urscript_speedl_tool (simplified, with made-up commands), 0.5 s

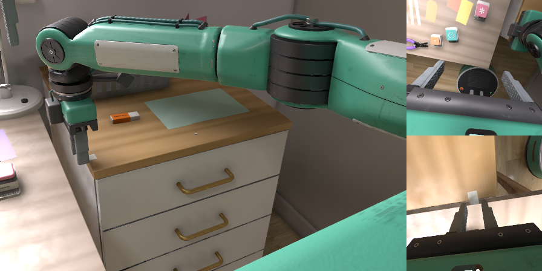R -202 426 607, 0 100 0, 50 0 -87, 27. L -286 171 466, 0 100 0, 86 0 51, 110. Camera 442, 3 52 85, 100 -6 0

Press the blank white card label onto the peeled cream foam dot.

right: speedl(in_tool([0.000, 0.001, 0.009, 0.01, 0.00, 0.00]), a=5)
right: rq_move(193)
left: speedl(in_tool([0.000, 0.000, 0.000, 0.00, 0.00, 0.00]), a=5)
left: rq_move(0)
